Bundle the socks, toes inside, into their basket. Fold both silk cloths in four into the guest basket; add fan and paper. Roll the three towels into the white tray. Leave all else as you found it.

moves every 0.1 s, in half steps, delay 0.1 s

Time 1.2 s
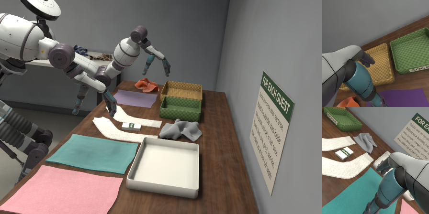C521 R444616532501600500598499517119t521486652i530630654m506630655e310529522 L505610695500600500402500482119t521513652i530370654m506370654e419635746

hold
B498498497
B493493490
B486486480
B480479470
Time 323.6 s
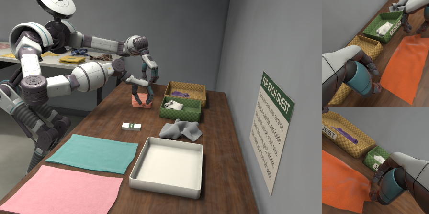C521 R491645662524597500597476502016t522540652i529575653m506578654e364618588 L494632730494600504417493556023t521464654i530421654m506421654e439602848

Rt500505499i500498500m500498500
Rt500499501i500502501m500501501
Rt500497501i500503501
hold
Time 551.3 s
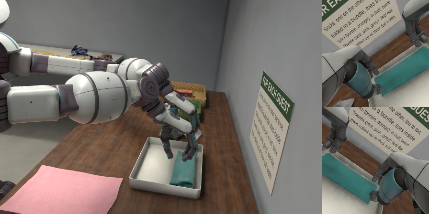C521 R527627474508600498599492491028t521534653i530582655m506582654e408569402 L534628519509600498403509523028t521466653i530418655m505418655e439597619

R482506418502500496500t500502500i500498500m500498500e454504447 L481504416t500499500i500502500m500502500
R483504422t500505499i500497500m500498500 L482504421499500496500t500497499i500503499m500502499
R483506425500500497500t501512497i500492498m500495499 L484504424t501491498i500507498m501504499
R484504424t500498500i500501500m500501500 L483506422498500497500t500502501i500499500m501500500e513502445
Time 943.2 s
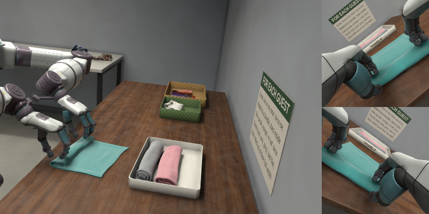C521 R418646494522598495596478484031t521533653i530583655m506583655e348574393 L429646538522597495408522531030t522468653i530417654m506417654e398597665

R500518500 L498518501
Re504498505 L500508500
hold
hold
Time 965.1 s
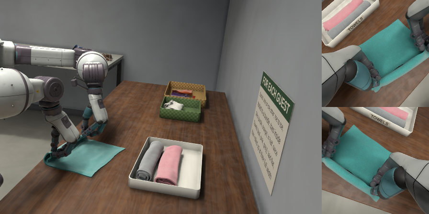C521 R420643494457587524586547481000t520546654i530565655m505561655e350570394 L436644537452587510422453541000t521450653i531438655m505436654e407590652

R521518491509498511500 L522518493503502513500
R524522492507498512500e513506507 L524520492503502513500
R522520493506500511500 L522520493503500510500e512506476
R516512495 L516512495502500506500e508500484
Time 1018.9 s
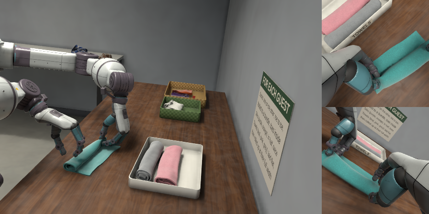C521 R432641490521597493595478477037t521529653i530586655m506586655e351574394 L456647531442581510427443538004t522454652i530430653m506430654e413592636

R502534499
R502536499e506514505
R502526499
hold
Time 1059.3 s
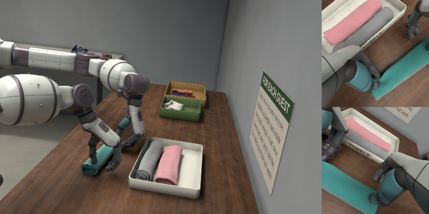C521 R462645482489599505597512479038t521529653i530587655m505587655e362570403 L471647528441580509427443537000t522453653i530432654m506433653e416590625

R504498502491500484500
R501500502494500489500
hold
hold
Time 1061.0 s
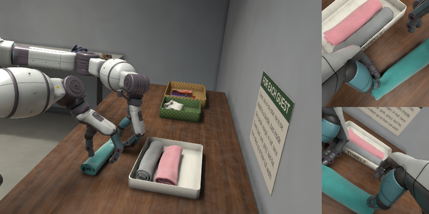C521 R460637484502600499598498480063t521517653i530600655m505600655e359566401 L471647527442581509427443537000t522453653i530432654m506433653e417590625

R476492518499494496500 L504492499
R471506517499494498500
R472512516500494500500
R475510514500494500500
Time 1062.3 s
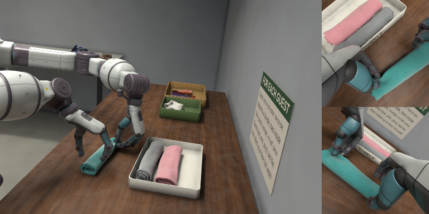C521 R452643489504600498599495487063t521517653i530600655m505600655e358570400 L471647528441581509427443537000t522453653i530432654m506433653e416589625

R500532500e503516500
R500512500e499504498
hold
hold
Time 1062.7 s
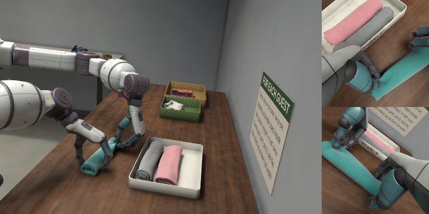C521 R452649489504600498599495487063t521517653i530600655m505600655e358572400 L472647527441581509427443537000t522453653i530432654m506433653e416589625

hold
R500502500
Lt500489496m500501500
L500498500498498491500t500496498i499502499m500496501
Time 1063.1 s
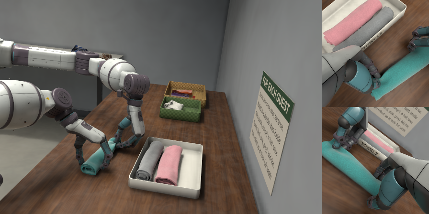C521 R452649489505600498599495487063t521517653i530600655m505600655e358572400 L472647527441580509427443537000t522453653i530432654m506433653e416589625

L500496500495498481500t499508500i499490501m500487502
L501494502495498476500t499517500i500482500m500485501
L501496502495498476500t500518501i500481500m500484501
L502496499496498478500i500488500
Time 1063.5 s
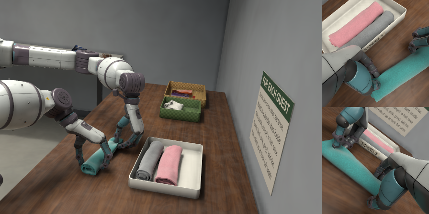C521 R452649489505600498599495487063t521517653i530600655m505600655e358572400 L472646527452587506420453538023t521463653i530421655m506420654e415588631

L503498498497498480500t500505500
L503496498497498480500
L502496499497498480500
L503494500497498480500
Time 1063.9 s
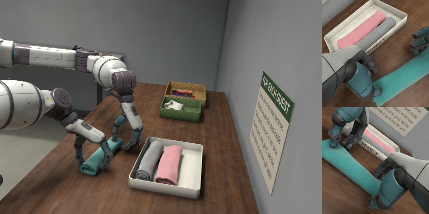C521 R452649489505600499599495487063t521517653i530600655m505600655e358572400 L473646527463593504414465538038t522471653i530412655m506413655e414588635

L502496499498500481500
L503496498498500481500
L503498498498500481500
L503498498499500478500
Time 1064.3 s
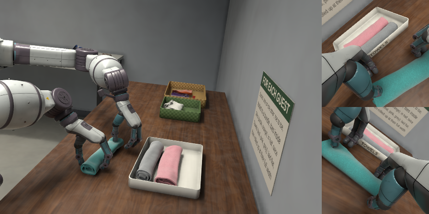C521 R452649489505600498599495487063t521517653i530600655m505600655e358572400 L474645527477597502410478538039t521471653i530412655m506413655e412587639

L502498499499500478500
L502496499500498480500
L503498500498498481500
L502498499499500488500
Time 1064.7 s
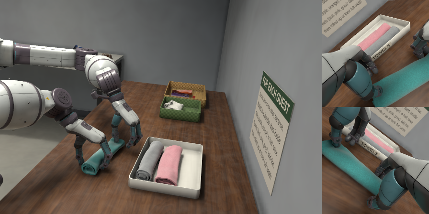C521 R452649489505600498599495487063t521517653i530600655m505600655e358572400 L476645526493600501407493537039t521471653i530412655m506413655e411588643

hold
hold
hold
Re500510497 L500488500500500497500t500502500i500498500m500498500e502504503
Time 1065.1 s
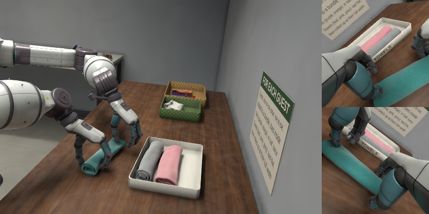C521 R452649489505600498599495487063t521517653i530600655m505600655e358572400 L476644526496600501407496537039t521471653i530412655m506413655e411588643

L500476500499500496500t500505500i500495500m500495500e502500503
L500468500499500496500t500509500i500492500m500491500e501492504
L498464501499500496500t500511500i500490500m500489500
L486478505499502496500i500492500
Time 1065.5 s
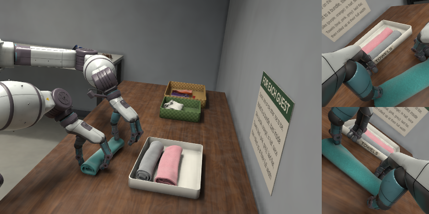C521 R452649489505600498599495487063t521517653i530600655m505600655e358573400 L476639526499600500407499537051t521477653i530406655m505406655e411587644

L476486508499504496500
L472490509499504496500
L470490510499504496500
L469498509498504497500
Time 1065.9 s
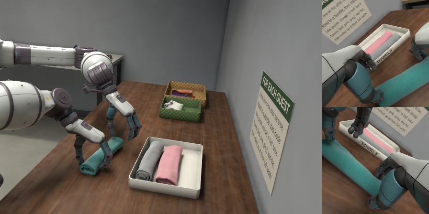C521 R452649489505600498599495487063t521517653i530600655m505600655e358573400 L473637527502600500408502539063t521484653i530400655m505400655e409587647

L470506507499504498500
L469512506499506498500e491502517
L472510503500506497500e492498516
L482506503
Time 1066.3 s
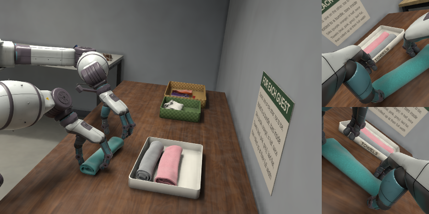C521 R452649489505600498599495487063t521517653i530600655m505600655e358573400 L466637529505600498410505542063t521484653i530400655m505400655e407587653

hold
hold
L500502500
L500504500t500501500i500499500m500499500
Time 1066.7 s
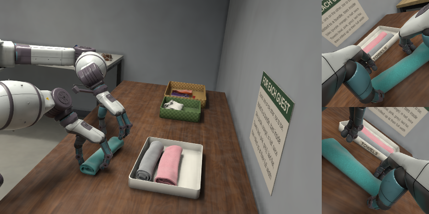C521 R452649489505600498599495487063t521517653i530600655m505600655e358573400 L464638529505600499410506543063t521484653i530400655m505400655e407588653

L503520500t500502500i500498500m500498500
L504536499
L504542499
L502538499
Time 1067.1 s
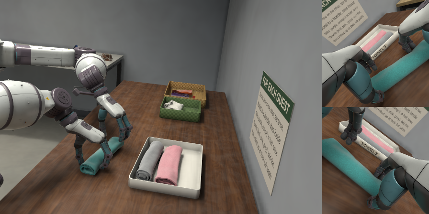C521 R452649489505600498599495487063t521517653i530600655m505600655e358573400 L464642529505600499410505543066t521485653i530399655m505398655e407590653

L500532500
L497528500
L498518501e498504501
L500508500
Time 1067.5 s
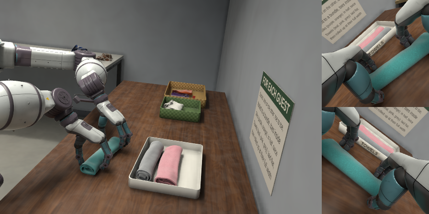C521 R452649489505600498599495487063t521517653i530600655m505600655e358573400 L464649529505600499410505543067t521485653i530398655m505398655e406594653

hold
R500500500
Rt500504500i500498500m500498500 Lt500497500i500502500m500502500
Rt500508500i500495500m500494500 Lt500494500i500505500m500506500
Rt500511500i500491500m500491500 Lt500491500i500509500m500509500
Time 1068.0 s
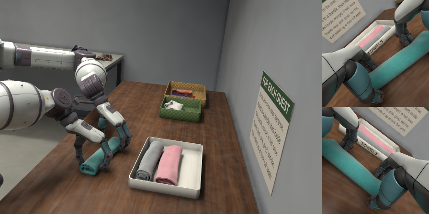C521 R452649489505600498599495487062t521517653i530600655m505600655e358573400 L465650529505600499410505543066t521485653i530399655m505398655e406593653

Rt500512500i500489500m500489500 Lt500489500i500510500m500511500
Rt500511500i500489500m500489500 Lt500490500i500511500m500511500
Rt500510500i500489500m500489500 Lt500491500i500511500m500511500
Rt500510500i500489500m500489500 Lt500491500i500512500m500511500
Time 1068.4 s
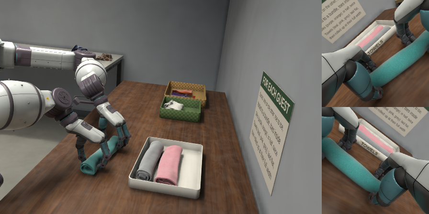C521 R452649489505600498599495487035t521532653i530587655m505586655e358573400 L465649529505600499410505543041t521473653i530411655m505412655e406593653

Rt500503500i500495500m500494500 Lt500491500i500511500
Rt500503500i500494500m500494500 Lt500490500i500506500m500506500
Rt500503499i500497499m500498499 Lt500501500i500502500m500502500
Rt501508497i500494498m501496498 Lt500496499i500505499m500505499
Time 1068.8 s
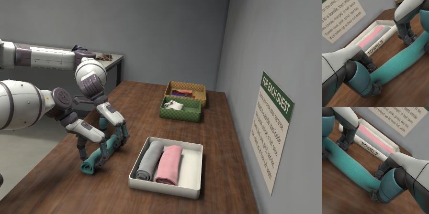C521 R452649489505600498599495487022t521537654i530579655m505578655e358573400 L465649529505600499410505543022t522463653i530422655m505421655e406593653

Rt501514496i499491497m501495497 Lt501491497i500510497m501507498
Rt501514496m500495498 Lt501487497i500511497
hold
Rt500508498 Lm500503499
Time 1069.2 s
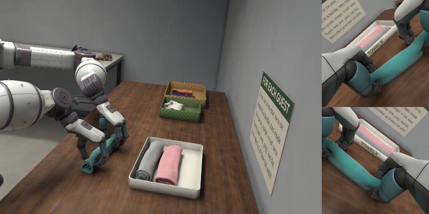C521 R452649489505600498599495487011t523544652i529575654m506575653e358573400 L465649529505600499410505543014t522461652i530427654m506426654e406593653

Lt500490497i499507498m500503499
Lm500504499
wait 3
Lt499492498
hold
Li500505499
Lt499493499m500502500
Lt499494499
Lt499495499i500504499
Lt499496499
Lt499497500i500503500
Lt499498500i500502500m500501500
hold
Lm500502500
L500502500
Lt499498499
hold
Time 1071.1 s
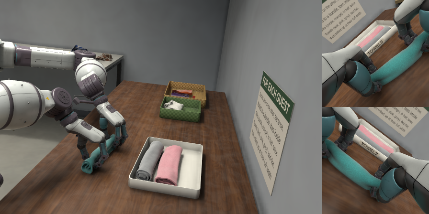C521 R452649489505600498599495487011t523544652i529575654m505575653e358573400 L464649529505600499410505543014t523462654i529427655m506428655e406593653

R502496499 L500496500
R503488498 L498488501
R503484498 L498484501
R503482500 L498482501
R503478500500498500500 L501478502500498500500
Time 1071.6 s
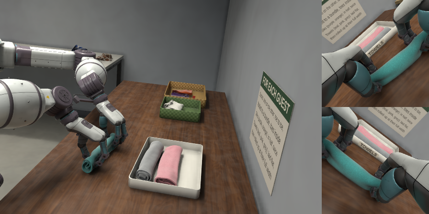C521 R453647489505600498599495487011t523544652i529575654m505575653e358572400 L464647529505600499410505543015t523463653i529427655m506428655e406592653

R506474501 L503474500t499497500
R507472500500498500500 L503474500
R507474500500498500500t500507498 L503476500500498500500
R504484499 L504484502
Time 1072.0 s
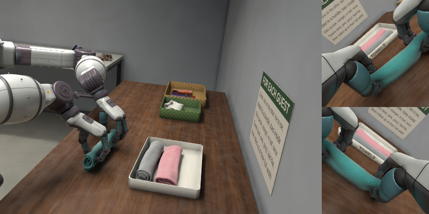C521 R454641489505600499599495488011t523544652i529575654m505575653e357570400 L465642529505600499410505542015t523463654i529427655m506428655e407590653

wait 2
L500500500
hold
Ri500495499
R500496500 L500498500e502488499
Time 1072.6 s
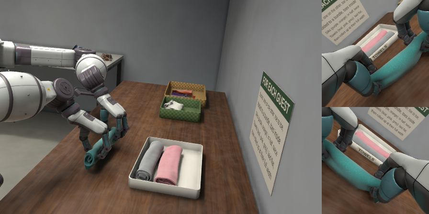C521 R454640489505600499599495489011t523544652i529575654m505575653e357570400 L465641529505600499409505542015t523463654i529427655m506428655e407590653

R512480499499498498500e501486502 L510480500
R525458496t499506499e502474506 L522456499499498498500e506478491
R532444496499496498500t499505499i500496499m501498500e503472508 L526444498499496498500e504472492
R535438496500496497500e505474506 L529438498
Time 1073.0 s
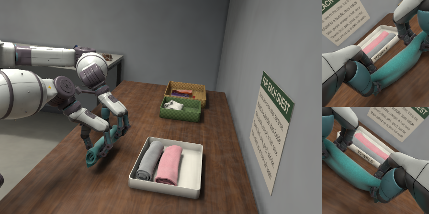C521 R457635489505600498599494490011t523543652i529575654m505574653e358565401 L468635529506600498409506541015t523463654i529427655m506428655e408585652

R536462495500496497500t499504499e507486510 L533462497502496499500
R550472492t499502500i500497500 L545472493500496497500
R554486491499498498500t499501500i500498500m500499500 L550486492
R555486493499496498500t499501500 L551486494499498498500
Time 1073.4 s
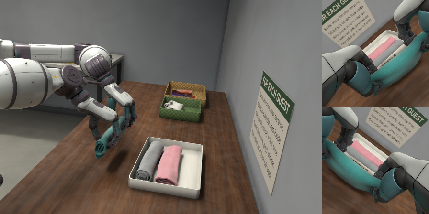C521 R466627487507600498599493492012t523542653i529575655m506574654e361563403 L475627528507600498408507538015t522463654i529427655m506428655e409583648

R554486494 L549484495499496498500
R552482493500496497500t499501500e519496518 L548484494
R552484493i500499500e520494520 L548484494500498497500
R554484491500498497500e521494521 L548486494499496496500
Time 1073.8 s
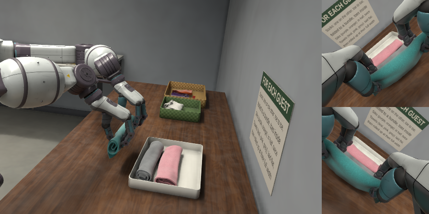C521 R477624486507600498600492495014t522541653i529575655m506575654e365563407 L486624527507600498407507537015t522463654i529427655m506428655e412582643

R557492492499498498500e523496523 L552490493
R558496491500498497500 L558496493
R560500492 L561498491e510496470
R560500489499500496500 L558500491500500497500e512496466
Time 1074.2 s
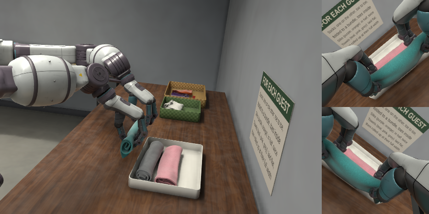C521 R489622484508600498600492496014t522541654i530576655m506575654e370563412 L497623525508600498407508535015t522463654i529427655m506428655e414581636

R561500491t499501499 L558498491499498496500e510496467
R560500489 L558500491
R561500491500498497500 L560500492
R560502489t499502500 L560502492499500496500
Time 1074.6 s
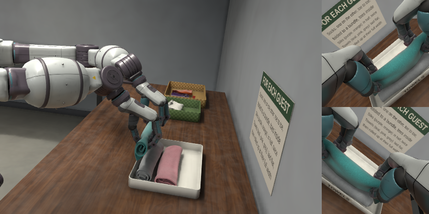C521 R500622482509600498599491496015t522540653i530576655m506575654e374564417 L507622523509600498407509534015t522463654i529428655m506428655e416581631

R560502489499498496500e528504534 L560500489
R561498491 L560500489
R558498491 L558498491500498497500e508496454
R558502491 L560500492499498496500e508496454
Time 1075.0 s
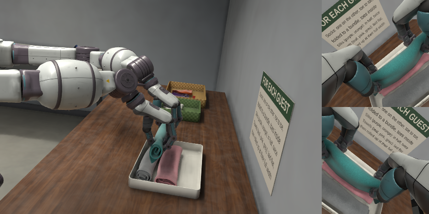C521 R512622480511599498599489497014t522540654i529575655m506574654e380565424 L520623521510599498407510534015t522463654i529428655m506428655e418582621

R558506491499500496500 L558504491e506498452
R558508491 L558510491
R556512490 L556512490500500497500
R556514490 L556512490499500496500
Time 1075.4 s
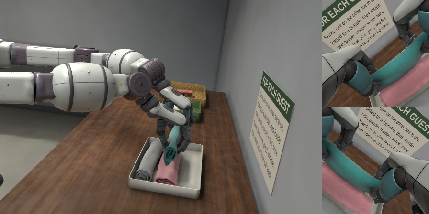C521 R525623478512599498599488498014t522540654i529576655m506574654e388570435 L533624519511599497406511534015t522463654i529428655m506428655e420582607

R556514490498500497500 L556512490
R555512493 L556514490501500494500
R545518493499500496500 L544518492
R534524494499500496500e518518537 L534526494
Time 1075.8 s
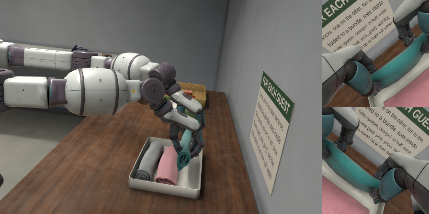C521 R535626476512599498599488498014t522540654i529575655m506574654e393574444 L543626518512599497407513534015t522463654i529428655m506428655e420583596

R526530495498500494500e513514527 L528530497499498496500
R525528496 L525530493
R518520497 L516520498499500496500
hold
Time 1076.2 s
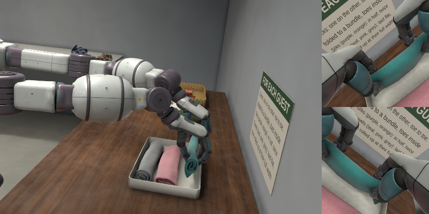C521 R542632475515599497599485498014t522540654i529576655m506574654e397578452 L550632516514599497407515533015t522463654i529428655m506428655e419586584

L501500502
hold
L500500500
hold
